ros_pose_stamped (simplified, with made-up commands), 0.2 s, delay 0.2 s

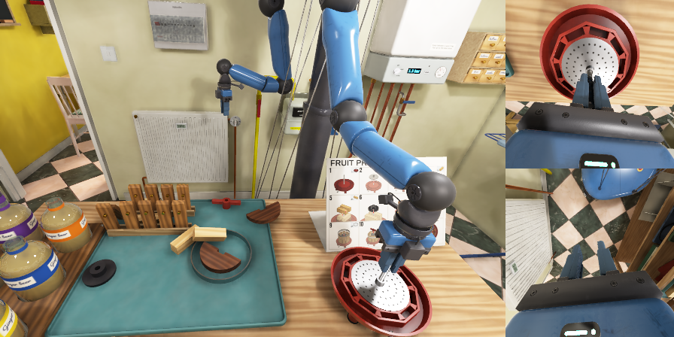R 285 -264 200, 0 0 -100, 0 100 0, 30. L 210 725 136, 0 -1 -100, -89 46 0, 11. Base. Camera 674 907 617, -37 -76 -53, -91 41 5
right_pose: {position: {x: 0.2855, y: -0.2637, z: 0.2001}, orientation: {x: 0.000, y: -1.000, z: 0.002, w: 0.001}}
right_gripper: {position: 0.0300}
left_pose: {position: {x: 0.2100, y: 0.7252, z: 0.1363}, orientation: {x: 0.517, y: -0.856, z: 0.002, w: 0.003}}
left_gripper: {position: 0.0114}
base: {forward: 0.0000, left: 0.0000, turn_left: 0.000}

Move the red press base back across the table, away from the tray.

right_pose: {position: {x: 0.2845, y: -0.2670, z: 0.1995}, orientation: {x: 0.000, y: -1.000, z: 0.000, w: 0.000}}
left_pose: {position: {x: 0.2096, y: 0.7230, z: 0.1390}, orientation: {x: 0.517, y: -0.856, z: 0.003, w: 0.003}}
left_gripper: {position: 0.0504}
base: {forward: 0.0002, left: 0.0000, turn_left: 0.000}
